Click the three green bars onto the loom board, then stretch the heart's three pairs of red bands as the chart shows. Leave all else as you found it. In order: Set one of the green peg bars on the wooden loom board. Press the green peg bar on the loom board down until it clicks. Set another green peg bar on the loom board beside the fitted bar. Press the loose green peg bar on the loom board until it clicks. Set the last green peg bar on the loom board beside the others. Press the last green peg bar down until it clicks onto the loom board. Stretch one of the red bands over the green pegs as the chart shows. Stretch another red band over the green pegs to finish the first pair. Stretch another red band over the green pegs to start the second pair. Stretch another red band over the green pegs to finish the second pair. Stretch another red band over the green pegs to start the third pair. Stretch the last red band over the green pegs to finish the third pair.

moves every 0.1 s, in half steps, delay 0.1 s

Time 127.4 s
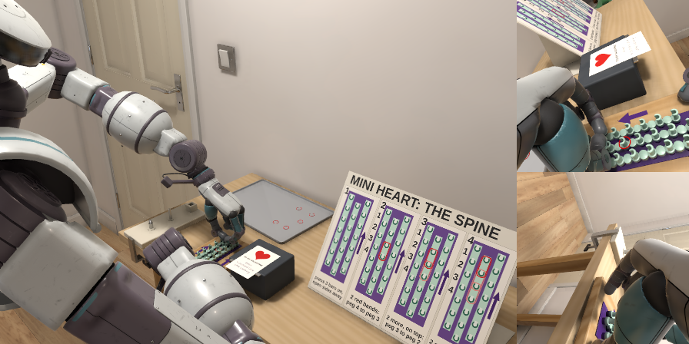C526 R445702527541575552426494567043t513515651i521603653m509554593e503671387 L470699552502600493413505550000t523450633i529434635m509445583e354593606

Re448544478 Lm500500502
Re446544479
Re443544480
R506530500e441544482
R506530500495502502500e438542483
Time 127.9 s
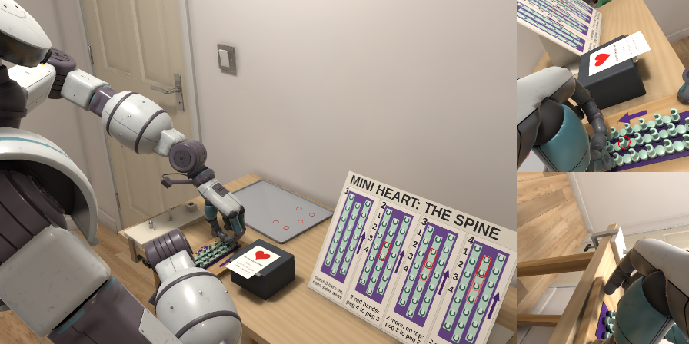C526 R445702527540575552426494567043t513515651i521603653m509554593e490683383 L470699552502600493413505550000t523450633i529434635m509446585e354593606

Rt514499502e437540487
Re435538486
Re432538487
Ri503497500e430536489
R502520494t514498501e442528491 L501498503t501501501i500499501
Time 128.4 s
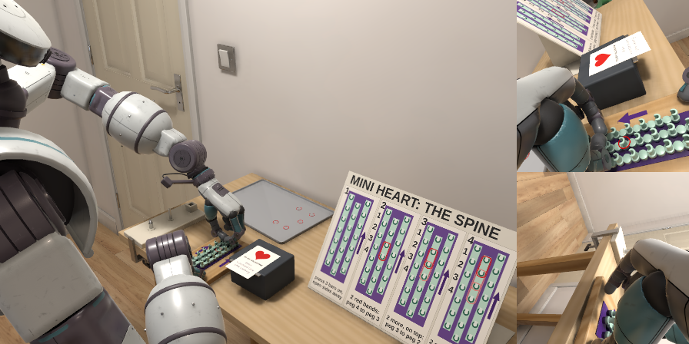C526 R445701527541575552426494567042t513516651i521604653m509554593e474693380 L470699552502600493413505550000t523450633i529434635m509446585e354593606

R495492484t514497501e470514490 L501486503t500511509i497487510m500500503
R486476472504504508500i503496500 L501478503t499527516i496473515m500500506
R482474466519508513500i500499500 L497474503t498537517i494467514m500500507
R477484462528510518500t499498500i498501500 L490480503504504501500t498528510
R474492459530510519500t495499500i497502500 L489488502511510504500i497487503
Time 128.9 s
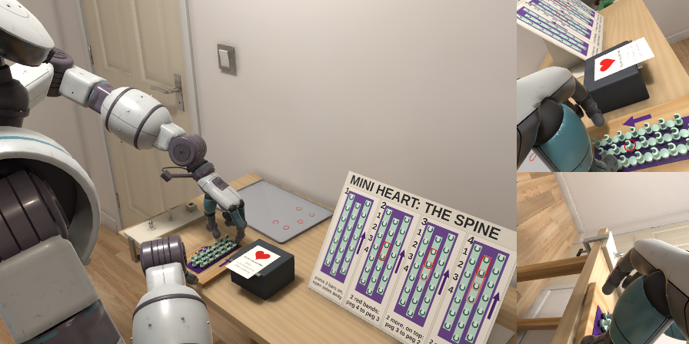C526 R442697521538574556429484569044t527514652i524601653m509554593e464696373 L470694553502600493414505550035t522481651i524403652m509446592e352591606

R474496459530510517500 L492496504513512505500
R476498460532512517500 L497500501508508503500t500501500
R474498459532510517500 Lt500499500i499500500
R474500459532510517500
R473504461532512517500 Li499501500
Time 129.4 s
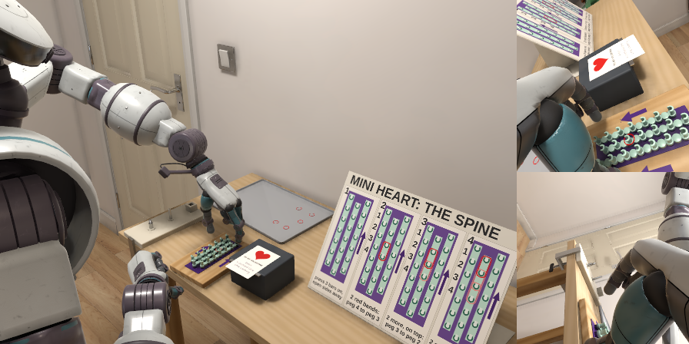C526 R435695511532562572441454566045t522513652i521603653m509554593e447693347 L469693554500600500417500556047t521488652i521396653m509446593e352589606

R476510464532512517500 L500502500i500501500
R481514470532510517500 Lt499499500
R486518478530510517500
R491518484530512517500
R491518489532512517500
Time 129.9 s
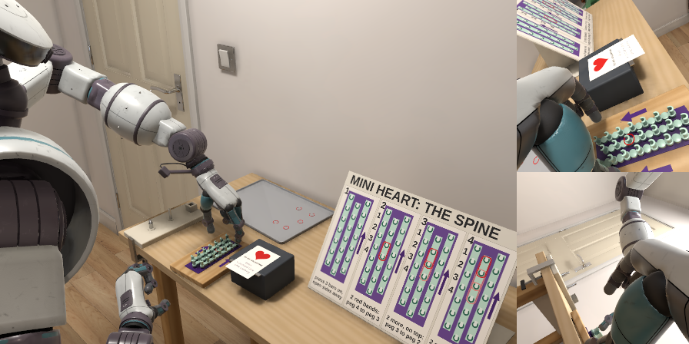C526 R430697504531545584458428554045t522513652i521603653m509554593e431687331 L469693554500600500417500556046t520488652i521396653m509446593e352589606

R491518489532512517500
R492518491530512517500
R494520492530512519500
R494522494530510519500
R494524494530510517500
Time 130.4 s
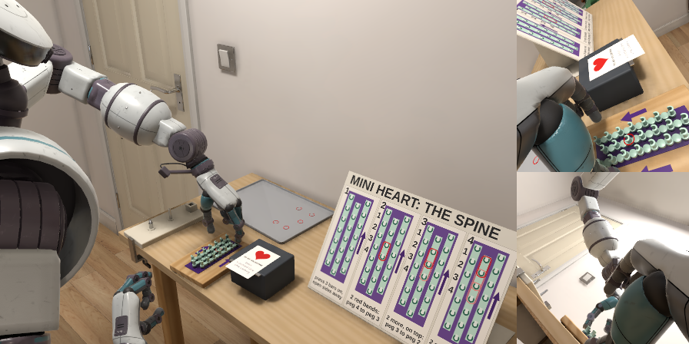C526 R428701501534525591477409534045t522513652i521603653m509554593e421688331 L469693554500600500417500556046t520487652i521396653m509446593e353589606

R496524494530512517500
R495524496530512519500 L500504500
R495524496528512518500 L500512500
R497522497526510515500 L500522500
R496518499521508512500 L500528500
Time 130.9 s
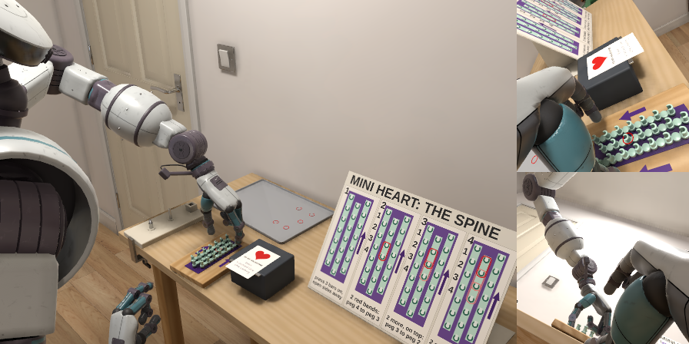C526 R427706499541506591495400508045t522513652i521603653m509554593e412693339 L469694554500600500417500556046t520487652i521396653m509446593e353590606

R497512501514506509500 L500526500
L500522500
L500516500
hold
hold
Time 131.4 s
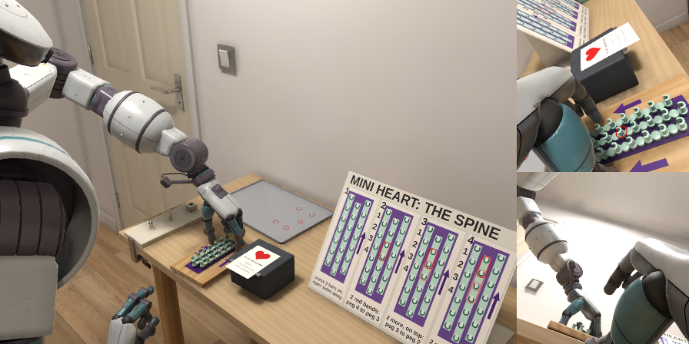C526 R427708499543500590500400500045t522513652i521603653m509554593e408696344 L469700554500600500417500556046t520487652i521396653m509446593e355593606

hold
hold
hold
L498498499
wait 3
Rt500499500i500501500
Rt500494501i502507502m499501512
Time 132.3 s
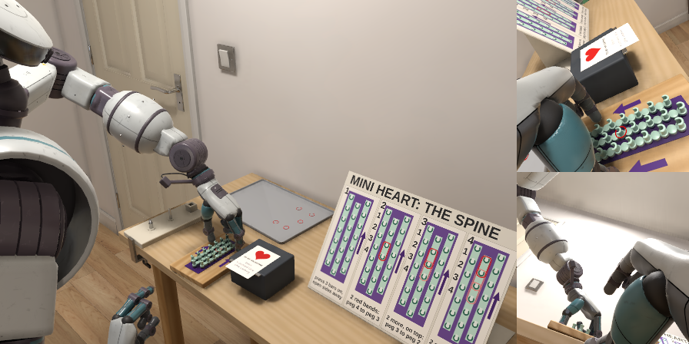C526 R427708499544500590500400500045t522513652i521603653m509554593e408695344 L468700554500600500417500556046t520487652i521396653m509446593e354592606

Rt500485502i504515502m498510535
Rt500481501i506522500m497543555
Rt500481499i507515500m498570547
Rt500487498i505509499m499563524
Ri503504499m501532505
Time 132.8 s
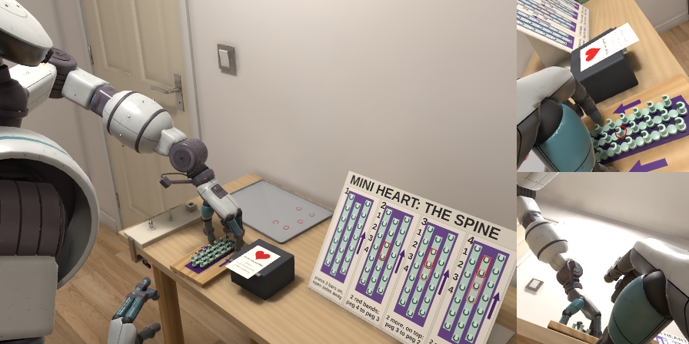C526 R427708499544500590500400500106t521491653i529627654m505608654e408695344 L468700554500600500417500556046t520487652i521396653m509446593e354592606

Rm500513499
hold
Lt501498498i500503495
Rm500501500 Lt502496493i501505492
Lt502496493i501504492
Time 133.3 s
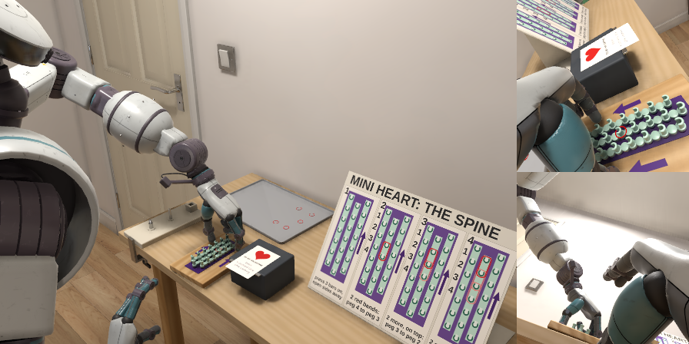C526 R427708499544500590500400500119t521486652i530628654m505630654e408695344 L468700554500600500417500556043t521486651i521399650m509446593e354592606

Li502504492
Lt501497493i502504492
Lt502495490i502504492
Lt501495491i501504495
Lt501495493i501504497
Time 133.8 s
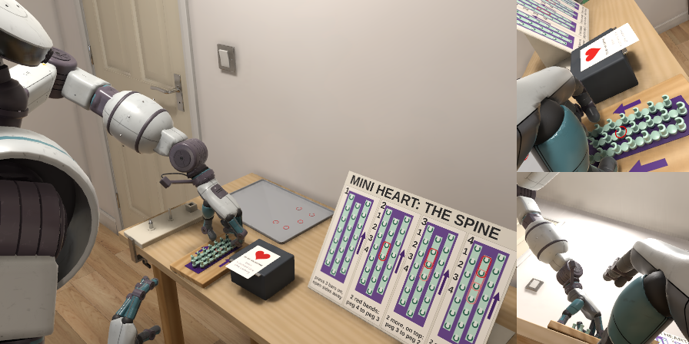C526 R427708499544500590500400500119t521486652i530628654m506630655e408695344 L468700554500600500417500556032t524479638i524407637m509446593e354592606

Lt500496497i500504499
Li500504500
Lt500498500i500502500
Lt500498500i500500499
Lt500496500
Lt500495500
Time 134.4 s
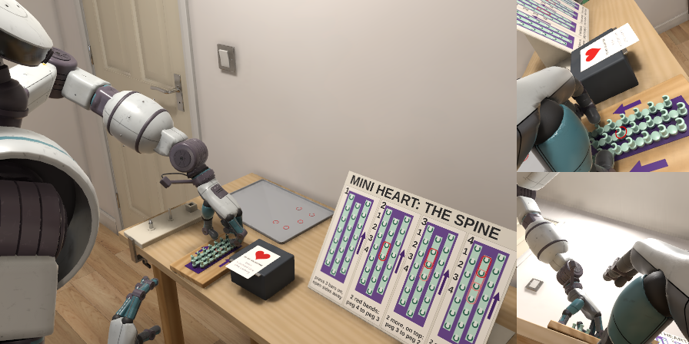C526 R427708499544500590500400500119t521486652i530628654m506630655e408695344 L469700554500600500417500556024t524473633i525410635m509446593e354592606

hold
Lt500497500
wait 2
Lt500503499
Lt500501499i500502500m500500499
Lt500499499i500504499m500501496
Lt501496499i501505499
Lm500500496
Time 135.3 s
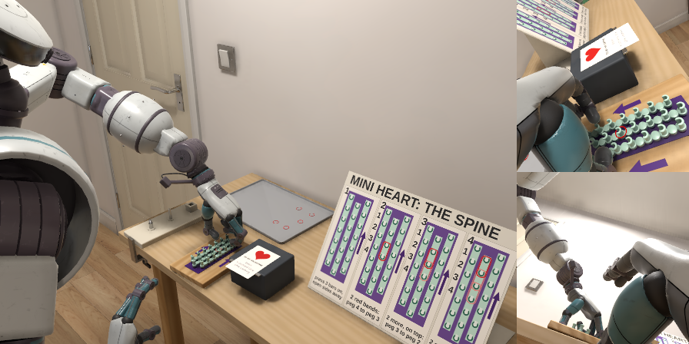C526 R427708499544500590500400500119t521486652i530628654m506630655e408695344 L469700554500600500417500556020t524469633i525410635m509446591e354592606

Lt500497499i501505499m500500496
Lt500498500i501505499m500500496
Lt500498500m500500496
Lt500498500i500504499m500500496
Lt499500500i500502500m500500497
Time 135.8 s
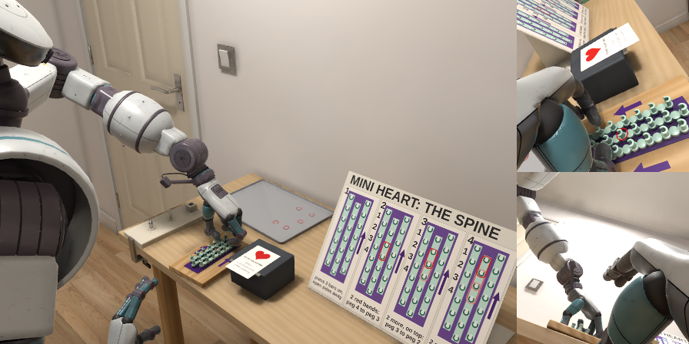C526 R427708499544500590500400500119t521486652i530628654m506630655e408695344 L469700554500600500417500556014t525465632i526414634m509446585e355592606

Li500502500m500499498
Lt500499500i500502500m500499500
Lt500498500
Lt500497500i500503500m500499500
Lt500496500i500503500m500499498
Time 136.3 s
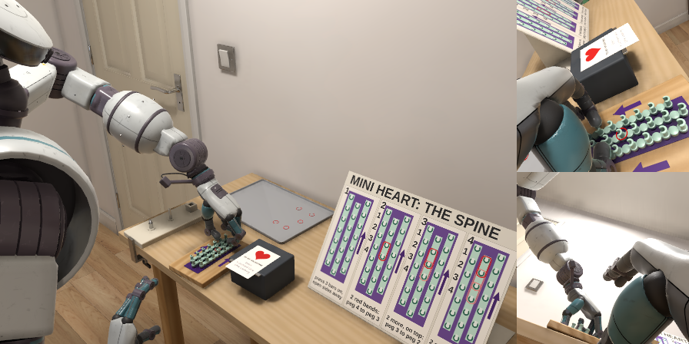C526 R427708499544500590500400500119t521486652i530628654m506630655e408695344 L468700554500600500417500556011t524463632i526418634m509445582e354592606

Lt500497499i500503499
Lt500497499i500503499m500500498
Lm500500498
Lt500498500i500502500
Lt500503502i500498502m500501510
Lt500500502i500501502m500501514
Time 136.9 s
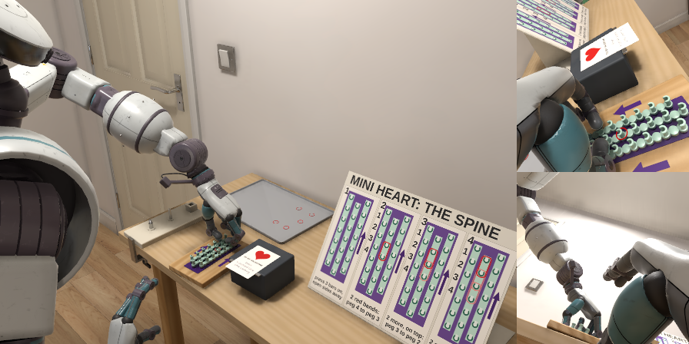C526 R427708499544500590500400500119t521486652i530628654m506630655e408695344 L468700554500600500417500556004t524459631i527422633m509444579e354593606

Lt500498502i500502502
Lt500496501i500503501
Lt500496500i500504500
Lt500496500i501505500
hold
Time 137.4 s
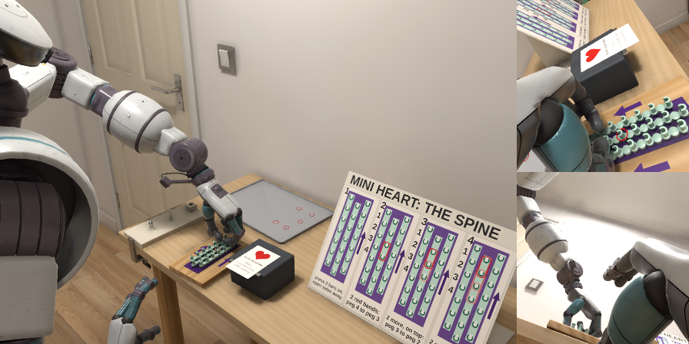C526 R427708499544500590500400500119t521486652i530628654m506630655e408695344 L469700554500600500417500556000t524456633i527425635m509445593e354592606

Lt500497500i501504501
Lt500502500i500504501
Li500504500
Li500505500
Lt500498499i500501499
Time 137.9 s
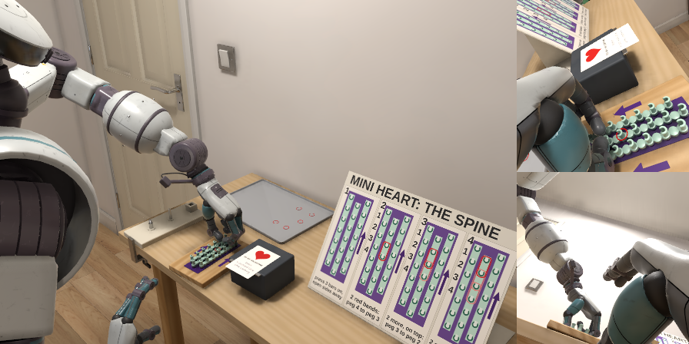C526 R427708499544500590500400500119t521486652i530628654m506630655e408695344 L468700554500600500417500556000t524455633i527432635m509445593e354592606

Lt500495499i500502498m500500497
Lt501493498i501503497m500501496
Lt500496499i500503498
Lt500498499m500500496
Rt500508502i500497501m500497500 L497502497t500499500i500502500m500500496e502492501
R499496504500502500500t500512502i500494501m500494500 L487500487m500500496
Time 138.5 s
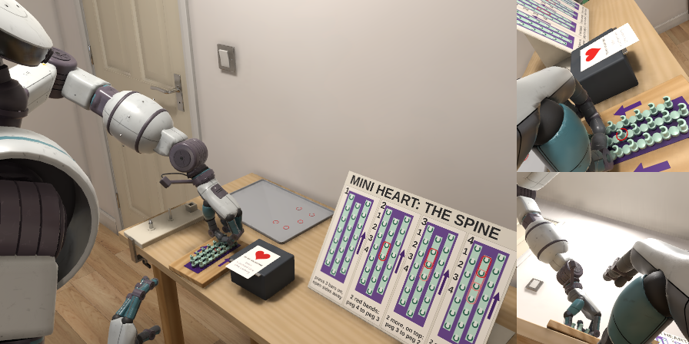C526 R427708499544500590500400500119t521486652i530628654m506630655e408696344 L468700554500600500417500556000t525451632i528433634m509446588e354592606

Rt500514501i500491500m500491500e505502504 L486500487m500500497
Rt500512500i500491499m500490500 Lt500498499i500502499
Rt500508500i500491499m500489500
Rt500503500i500496500m500489500 Lt500497499i500503499m500499498
Rt500502500i500495500m500495500 Lm500499497
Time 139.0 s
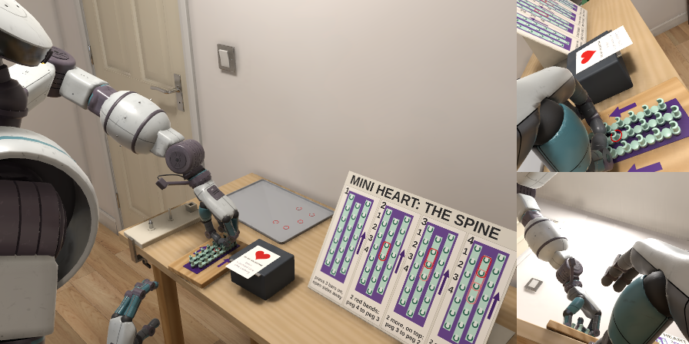C526 R427707500544500590500400500092t522504653i530615654m506618654e409696344 L466700552500600500417500556000t525451632i528434634m509446584e354591606

Ri500499500m500501500 L498490499i500502499m500500499
Rt500507500i500496500m500501500 L494470498t500501500i500498500m500501504
Rt500501500i500499500m500498500 L482462496500506500500t500504501i499494501m499500507
Rt500504500i500496500 L465470492500514500500t500505501i499493501m499500508
Rt500497500i500501500 L459482490500518500500m500500503
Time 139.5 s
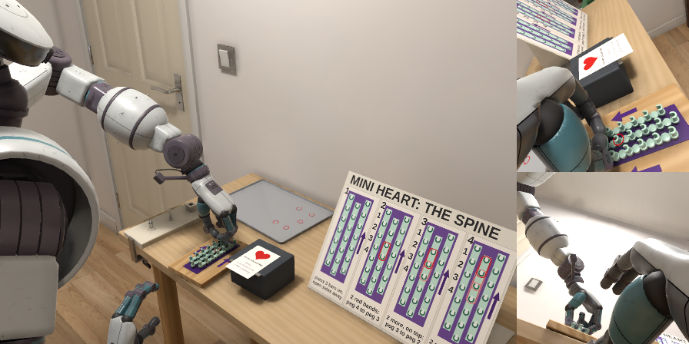C526 R427707500544500590500400500082t522509653i530610655m506613655e409696344 L465695552500600500418500557000t524452632i528432635m509446586e350590606

Ri500501500m500499500 L463490491500516500500m500500503e472498497
L475496493500510500500t500501500m500500503e482496498
L490498499500504500500
hold
hold
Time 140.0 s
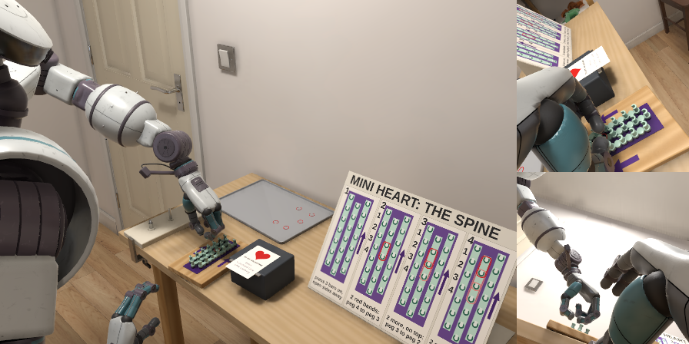C526 R427707500544500590500400500084t521506653i530610655m506611655e409696344 L457692550500600500425500566000t524456633i527427636m508446592e343589606

hold
Lt500502502i500498502m500500501
Lt500510509i498487512m500501512
Lt500530520i497467519m498484540
Lt499546518i501456516m497449557
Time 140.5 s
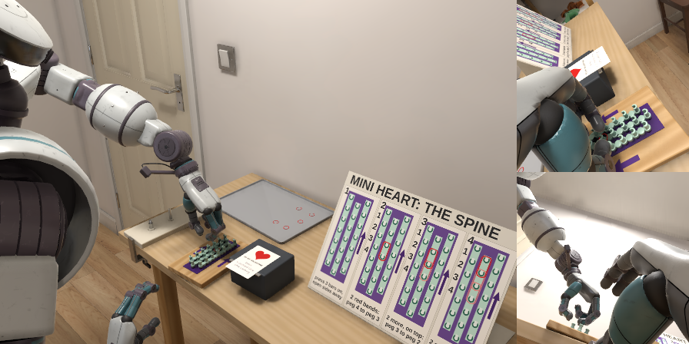C526 R427707500544500590500400500084t521506653i530610655m506611655e409696344 L457692550500600500425500566009t524462639i525418644m508447601e343589606

Lt498543509i504463505m498434546
Lt498529500i506481499m500448520
Lt498513498i503489498m500473502
Lm500485499
Lt499502499
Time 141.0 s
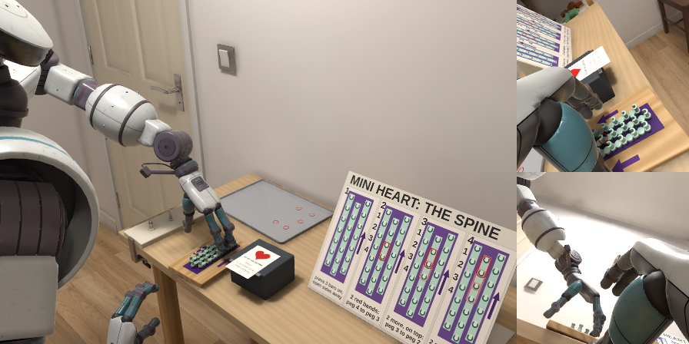C526 R427707500544500590500400500084t521506653i530610655m506611655e409696344 L457692550500600500425500566117t522512652i530371654m506377654e343589606

hold
Lt500501500
hold
hold
L504502493t500492502i500503501m500503501
L510504489t500489502i500506501m500506501
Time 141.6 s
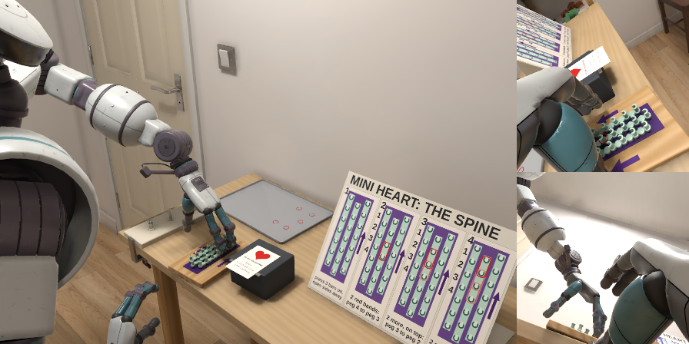C526 R427707500544500590500400500084t521506653i530610655m506611655e409696344 L457692550500600500425500566119t521514652i529371654m506370654e343589606

L513506487t500488501i500509500m500509500
L513508487t500489500i500509500m500511500
L512510489t500490500m500511500
L509512492t500490500i501505499m500511500
L506514496t500490500i501507500m500511500
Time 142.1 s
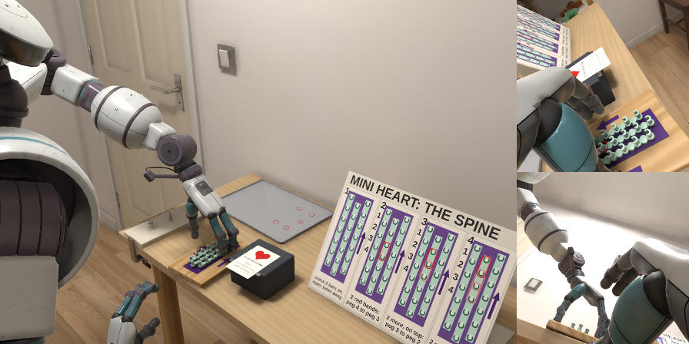C526 R427707500544500590500400500084t521506653i530610655m506611655e409696344 L460694547500600500425500566093t521497654i529384655m506383655e348590606

L503516497t500490500i500510500m500511500
L503516499t500497500i500510500m500505500
L501516498t500498500i500509500m500505500
L500514500t500498500i500503500m500504500
L500512500i500503500e508498501
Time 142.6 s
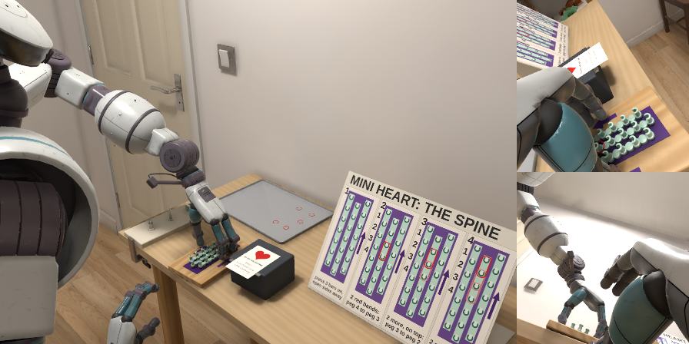C526 R427707500544500590500400500084t521506653i530610655m506611655e409696344 L461698546500600500425500566070t522487654i530397655m506396655e351592606

L500508500t500499500m500501500
L500504500499500502500t500494499i500506499m500502499
Lt500501500i500500499m500501500
Lt500501500i500499500
Lt500502500
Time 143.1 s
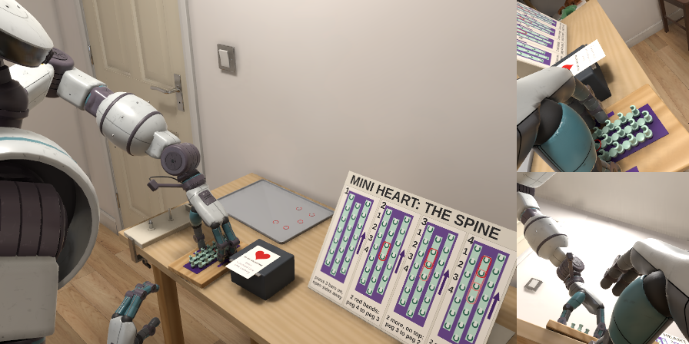C526 R427707500544500590500400500084t521506653i530610655m506611655e409696344 L461700546499600500425500566062t521483653i530401654m506400654e352592606

Lt500496500i500505501m500503500
Lt500492500i500509500m500507500
Lt500489500i500511500m500510500
Lt500489500i500506500m500511500
Lt500497500i500506500m500505500
Lt500502500i500502500m500501500
